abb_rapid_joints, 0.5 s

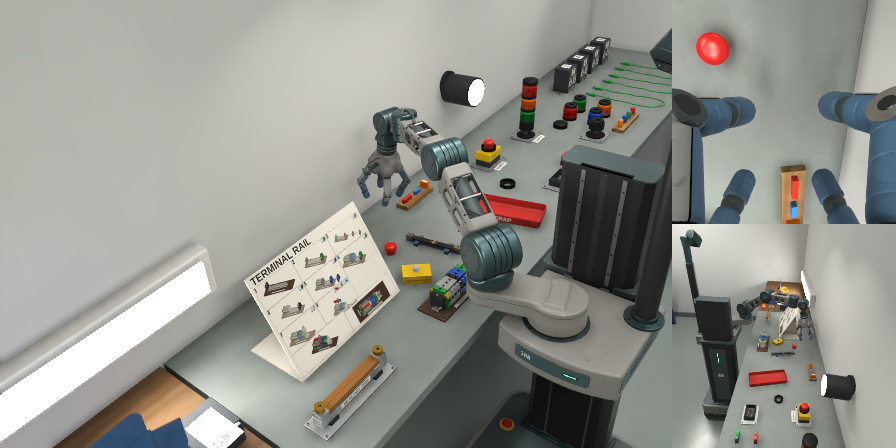R joints 74 42 48 50 -12 73 29, -108 -661 966, -1 -15 -99, -69 -72 12, 75, tips 0 -44 158, 50 0 158, 0 49 158, -51 0 158. Torso joints 568. Base. Camera 1199 433 2015, -58 -59 -56, -66 74 -9
MoveAbsJ [74.4,41.9,47.7,50.3,-12.2,73.3,29.0], vmax, fine, tool0;
g_MoveTo 74.8;
Set_thumb [0.0,-44.4,157.6];
Set_index [50.4,0.0,157.8];
Set_middle [0.0,49.4,157.8];
Set_ring [-50.6,0.0,158.0];
Set_torso [567.9];
Set_base [0.0,0.0,0.0];

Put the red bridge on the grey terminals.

MoveAbsJ [94.8,14.3,58.7,32.0,-15.5,84.5,41.9], vmax, fine, tool0;
g_MoveTo 48.3;
Set_thumb [0.0,-32.3,155.6];
Set_index [32.3,0.0,154.9];
Set_middle [0.0,31.3,154.8];
Set_ring [-32.4,0.0,155.0];
